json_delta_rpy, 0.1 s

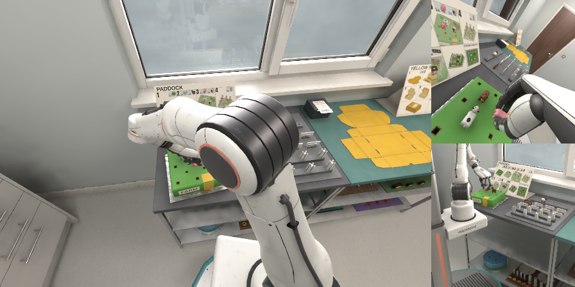R 459 324 139, 3 -1 -100, 42 -91 2, 19, tips 21 44 177, 34 82 178, 9 84 178, -15 61 80, -31 60 72. Base. Camera 18 170 782, 64 9 -76, 14 -99 0

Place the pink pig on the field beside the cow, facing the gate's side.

{"arm": {"position": {"x": -6.8, "y": 7.9, "z": -1.9}, "rotation": {"roll": -0.1, "pitch": 0.0, "yaw": -0.7}, "grip": 0.03}}
